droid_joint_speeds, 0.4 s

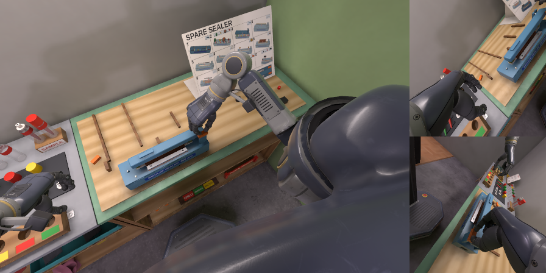R joints 66 38 -67 103 75 -102 -65, 379 -192 149, 1 0 -100, -1 100 0, 3, tips 15 33 124, 16 59 125, 6 44 75, -10 40 66, -21 39 59. L joints 92 68 -101 132 54 -61 21, 362 224 186, 0 0 -100, -93 38 0, 38, tips 15 -21 124, 24 -74 125, 6 -73 125, -10 -40 66, -21 -39 59. Torso joints 618. Base. Head -30 60. Camera 89 -33 682, 43 -25 -87, -50 -87 0

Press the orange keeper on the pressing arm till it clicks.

[0.04, -0.06, -0.05, -0.06, -0.06, 0.03, -0.10, 0.98, 0.000, 0.006, -0.002, 0.000, -0.004, -0.002, 0.000, 0.000, -0.002, 0.000, 0.000, 0.000, 0.000, 0.000, 0.000, -0.02, 0.00, 0.02, -0.01, 0.01, -0.01, 0.01, 0.61, 0.000, 0.000, 0.000, 0.000, 0.000, 0.000, 0.000, 0.000, 0.000, 0.000, 0.000, 0.000, 0.000, 0.000, 0.000, -0.002, 0.000, 0.000, 0.000, 0.00, 0.00]
